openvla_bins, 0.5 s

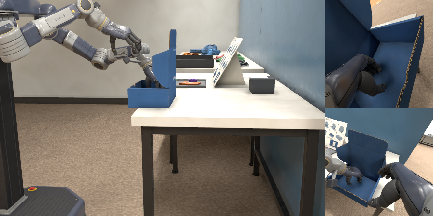R -143 -229 1417, 17 78 61, 98 -15 -10, 76, tips 15 1 124, 21 92 125, 4 92 125, -12 93 122, -28 94 107. L -36 -48 1604, 1 98 22, -66 -16 74, 35, tips 15 -21 124, 21 -70 125, 4 -72 125, -13 -74 122, -27 -76 109. Base. Camera 1090, -1 -98 -21

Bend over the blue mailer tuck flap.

148 80 169 57 140 126 203 128 128 128 128 128 128 128 128 128 128 128 128 128 128 128 128 128 128 128 128 128 94 128 128 128 128 128 128 128 128 128 128 128 128 128 128 128 128 128 128
